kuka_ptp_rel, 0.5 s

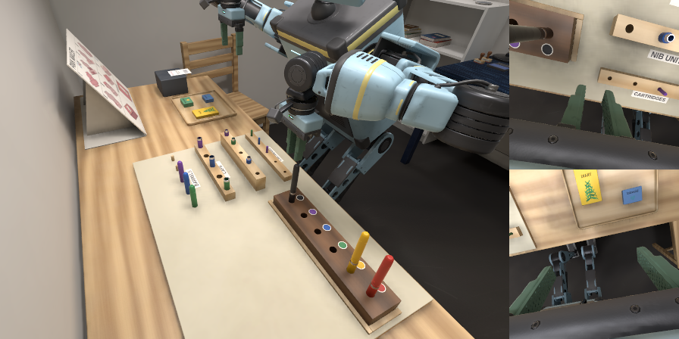R joints 150 52 -81 129 -56 102 -98, 340 -208 245, 0 0 -100, 0 -100 0, 110. L joints 141 65 -99 132 -78 91 -115, 386 273 115, 0 0 -100, -1 -100 0, 24. Torso joints 347. Base. Camera 759 741 534, -38 -68 -63, -88 47 2

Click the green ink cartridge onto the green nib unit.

R: PTP_REL {A1 0.26, A2 -0.02, A3 0.18, A4 -0.17, A5 0.24, A6 0.21, A7 -0.02}
L: PTP_REL {A1 -0.85, A2 -22.62, A3 0.36, A4 -2.86, A5 0.92, A6 -6.34, A7 18.70}
SET_torso({t1 -2.0})
